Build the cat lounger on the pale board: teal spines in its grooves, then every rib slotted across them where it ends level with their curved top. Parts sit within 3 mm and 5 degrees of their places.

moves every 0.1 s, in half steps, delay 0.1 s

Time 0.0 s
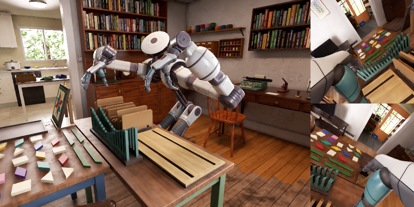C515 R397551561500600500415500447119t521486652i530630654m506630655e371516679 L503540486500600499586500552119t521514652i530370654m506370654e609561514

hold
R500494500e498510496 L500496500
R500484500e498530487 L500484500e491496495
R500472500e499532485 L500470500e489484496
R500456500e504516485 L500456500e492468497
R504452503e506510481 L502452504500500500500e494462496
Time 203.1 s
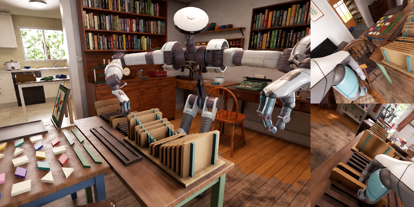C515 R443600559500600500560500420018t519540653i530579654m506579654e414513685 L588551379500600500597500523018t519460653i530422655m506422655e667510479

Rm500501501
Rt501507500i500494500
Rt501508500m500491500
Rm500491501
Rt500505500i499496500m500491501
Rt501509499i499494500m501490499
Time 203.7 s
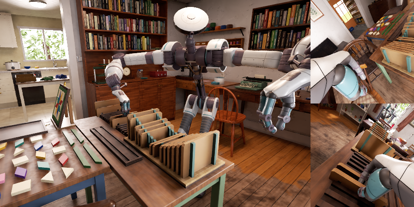C515 R443600559500600500560500420010t519544654i530575655m505574656e414513685 L588551379500600500597500523018t519460653i530422655m506422655e667511479

Rt502514497i499493499m501491496
Rt503518495m501493496
Ri500494498m500498497
Rt502516495i500497498m500501498
hold
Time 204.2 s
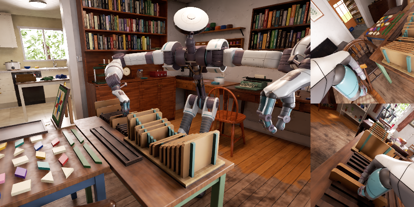C515 R443600559500600500560500420008t520546654i530574656m506575656e414513685 L588551379500600500597500523018t519460653i530422655m506422655e667511479

hold
Rt500501499i500495498m500494497
Ri500492498m500490496
R500498500t501502498i500489497m500487494
R500486500t501506497i500488497m500487494
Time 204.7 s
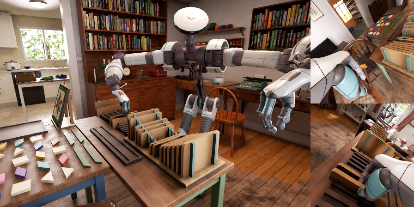C515 R443600559500600500560500420009t519544654i530573655m506573655e414513685 L588551379500600500597500523018t519460653i530422655m506422655e667511479

R499468498t502512496m501489495
R501452497t503519495i500494498m501493497
R504440496
R514426482
R524418468t500507499i499502500m500504501e491476473
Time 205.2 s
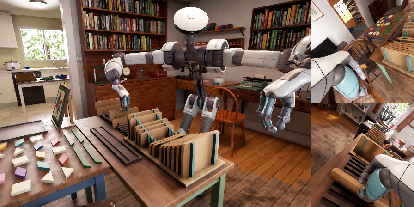C515 R444589558499600500560500420008t520543654i530572655m506570653e415511687 L588551379500600500597500523018t519460653i530422655m506422655e667511479

R538422450t500511498i499503500m500506502e486480453
R549432436t501515498m500507503e483484433
R555448426t502517496i499499499e481488420
R558454423t502515496i500493498m500498500e483486410
R560456422t502512495i500488497m500492497e486484409
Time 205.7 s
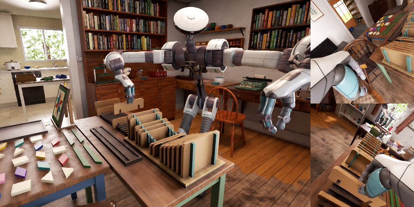C515 R456571543499600501560501420009t520551654i529580656m506580657e411506673 L588551379500600500597500523018t519460653i530422655m506422655e667511479

R560456422e490482407
R560456422e494480402
R560460422t500498499e499480402
R560466419e503484403
R562478418t500499499e509484400
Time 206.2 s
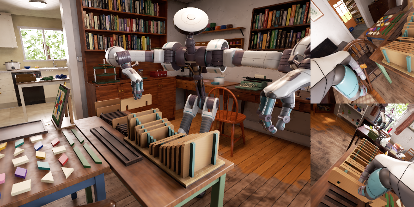C515 R471559522499600501560501420009t519545653i529574655m506575656e408501647 L588551379500600500597500523018t519460653i530422655m506422655e667511479

R564492417499500498500t501505498e514488397
R566496416t502511498m500497499e519492397
R566506416t504517496m500496498e522498400
R566508416e528498399
R565508415e534498401
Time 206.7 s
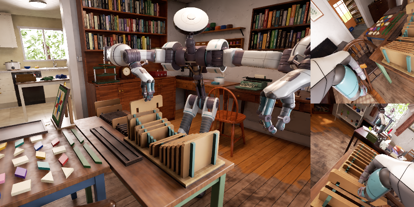C515 R489558499500600501560501420008t520545654i529573655m505574655e413498618 L588551379500600500597500523018t519460653i530422655m506422655e667511479

R566512416t501505499e537502404
R564514417t501507499e540506409
R563516415t501509498e546506408
R563514415t502513497e549506414
R564516417t503517495e555510413
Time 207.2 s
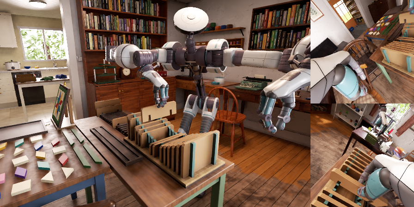C515 R506561476500600502560501420009t520544654i529573655m505573655e423499591 L588551379500600500597500523018t519460653i530422655m506422655e667511479

R562524418t503519494e556516419
R559536424e557520425
R544548440e546526444
R530548456e534528461
R515546477e519526480
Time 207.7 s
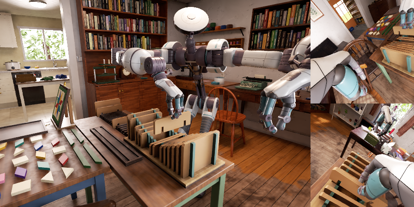C515 R521569457500600502560501420008t520547654i529575655m505575655e438503570 L588551379500600500597500523018t519460653i530422655m506422655e667511479

R506534490
R499518498
hold
hold
hold
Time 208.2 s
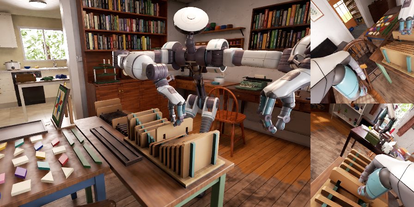C515 R523576454500600501560500420008t520547654i529575655m505575655e441507567 L588551379500600500597500523018t519460653i530422655m506422655e667511479

R500510500497496499500
R499520498496492500500
R497524499
R497522499500498500500
R500526500
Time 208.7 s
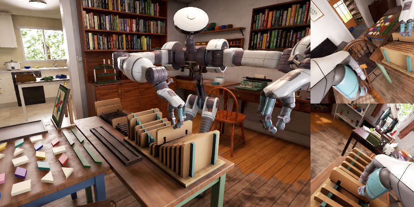C515 R522579454500600499563499422008t520547654i529575655m505575655e441510567 L588551379500600500597500523018t519460653i530422655m506422655e667511479

R501530502
R501538502e502514499
R498542501e504516498
R498538501e504518498
R500528500
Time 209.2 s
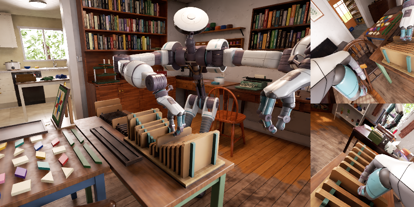C515 R522589454500600499563499423008t520547654i529575655m505575655e441515567 L588551379500600500597500523018t519460653i530422655m506422655e667511479

R503516501
hold
R500498500
hold
Rt499492500i500504500m500506500
Rt499489499i500507500m500510500
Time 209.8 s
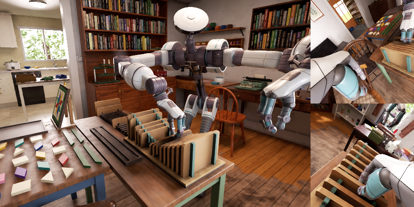C515 R522592454500600499563499423008t520547654i529575655m505575655e442517567 L588551379500600500597500523018t519460653i530422655m506422655e667511479

Rt500490498i500509500m500509499
Rt499491499i500505500m500505500
Rt499499500i500501500m500499500
Rt499502501i500498500m500496500
Rt500504501i500496500m500496500
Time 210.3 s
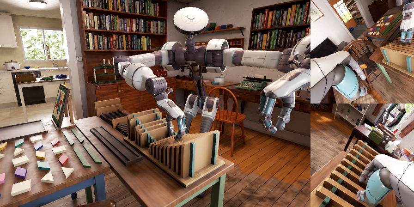C515 R522592454500600499563499423027t519535652i529582655m505584655e442517567 L588551379500600500597500523018t519460653i530422655m506422655e667511479

hold
Rt500502500i500499500
Ri500502500
Rt500501500m500501500
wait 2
R497482504
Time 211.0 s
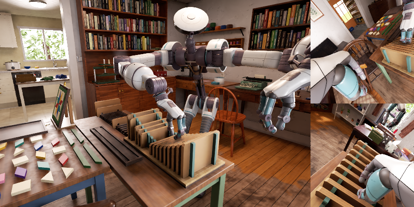C515 R522592454500600499563499423020t519540653i529580655m505581655e442517567 L588551379500600500597500523018t519460653i530422655m506422655e667511479

R494464510
R479454526
R463456547e458470545
R447462569e443470566
R436470583e437476580
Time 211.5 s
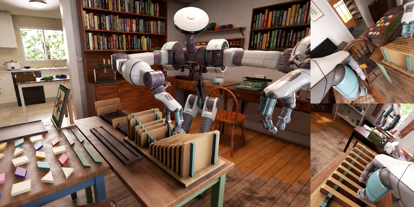C515 R518583460500600499563499423020t519540653i529580655m505581655e436512572 L588551379500600500597500523018t519460653i530422655m506422655e667511479

R431478590e436484592
R430476588e440484596
R431478587e446484598
R432480589e451488600
R432478589504502500500e456488602
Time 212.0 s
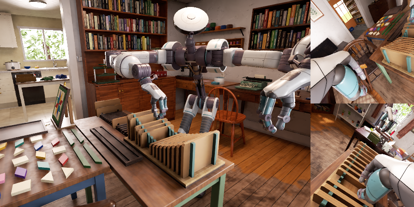C515 R501576483500600498563498422020t519540653i529580655m505581655e420507597 L588551379500600500597500523018t519460653i530422655m506422655e667511479

R431480587e463490601
R431488590e467494605
R429498591502502499500e471500613
R431504590e477502612
R431510587e485508605
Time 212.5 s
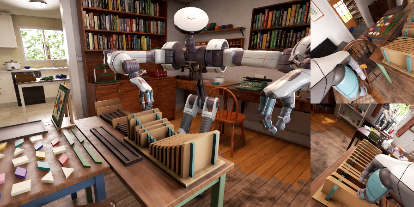C515 R483572507500600499562499421020t519540653i529580655m505581655e411505626 L588551379500600500597500523018t519460653i530422655m506422655e667511479

R435522585e490508603
R436538583503502501500
R436546583
R436544583
R437546585
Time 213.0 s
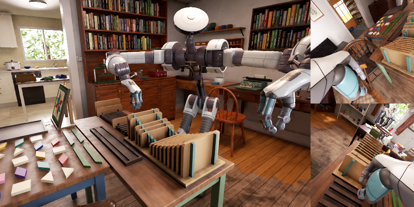C515 R463580532500600499561499421020t519540653i529580655m505581655e409509660 L588551379500600500597500523018t519460653i530422655m506422655e667511479

R438544582e513506585
R446542571
R457538557
R471536536
R484530517
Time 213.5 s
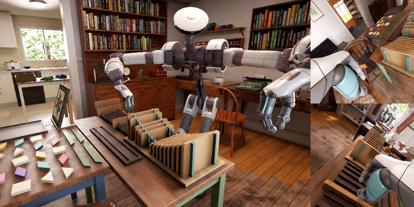C515 R450590550500600499561499421020t519540653i529580655m505581655e412511677 L588551380500600500597500523018t519460653i530422655m506422655e667511479

R494518505503500501500
R498506501
hold
hold
R503510501
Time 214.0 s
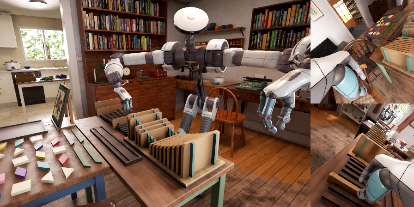C515 R448594552500600500561500421020t519540653i529580655m505581655e412512679 L588551379500600500597500523018t519460653i530422655m506422655e667511479

R504522503499502498500
R504528503
R501528502
R499526498
R500522500
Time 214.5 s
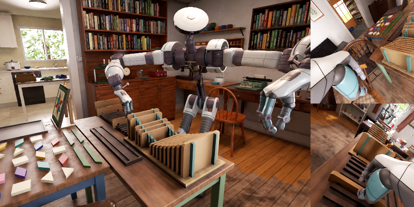C515 R449599552501600500560499420020t519540653i529580655m505581655e412514678 L588551379500600500597500523018t519460653i530422655m506422655e667511479

R500512500
R500504500
hold
hold
Rt501508500i500492500m501492500
hold
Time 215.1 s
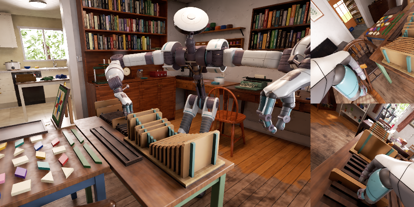C515 R449603552500600500560499420020t519540653i529580655m505581655e412515678 L588551379500600500597500523018t519460653i530422655m506422655e667511479

hold
Rt500505499m500496499
Rt500508499i501495499m499495499
Rt501512497i501494498m499494498
Rt502515495i501493497m500493497
Rt501514496i500493497m501492497
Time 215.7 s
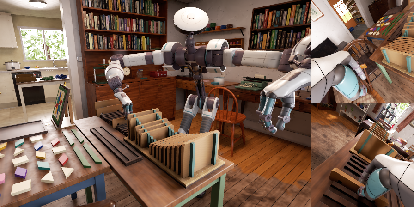C515 R449603552500600500560499420008t520545654i531574655m505574655e412515678 L588551379500600500597500523018t519460653i530422655m506422655e667511479

Rt501513496i499492497m501491496
hold
hold
R500484500
R501464497e499482503
R502448495
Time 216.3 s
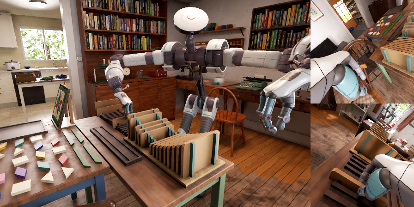C515 R449602552500600500560499420008t520545654i530574655m505573655e412515678 L588551379500600500597500523018t519460653i530422655m506422655e667511479

R508438489
R522430472
R536424451
R547426437e487478433
R552430430e487474419
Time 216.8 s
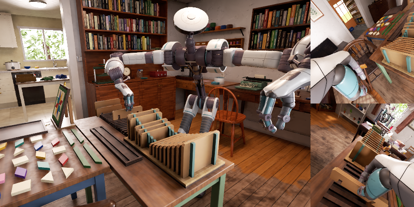C515 R453584546500600499560499420008t520545654i530574655m505573655e411510674 L588551380500600500597500523018t519460653i530422655m506422655e667511479

R554432429e490476416
R555434431e493476414
R556432428e496472415
R558440427e500472409
R561458421
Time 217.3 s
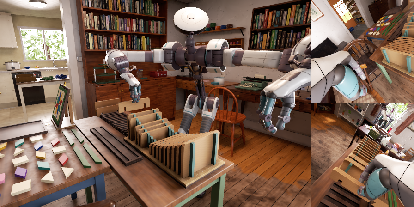C515 R467566528500600500560500420008t520545654i530574655m505573655e408503652 L588551379500600500597500523018t519460653i530422655m506422655e667510479

R565478415500500500500
R566490412e518488387
R568498411e520488392
R567508414e526498394
R568522415e531504396
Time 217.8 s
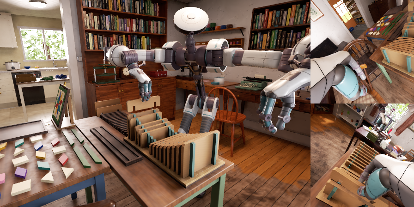C515 R485559505500600501560501420008t520545654i530574655m505573655e412498622 L588551379500600500597500523018t519460653i530422655m506422655e667510479

R565528415e536508397
R564536417e539514403
R562542418e542520408
R559540420e547520410
R549548436
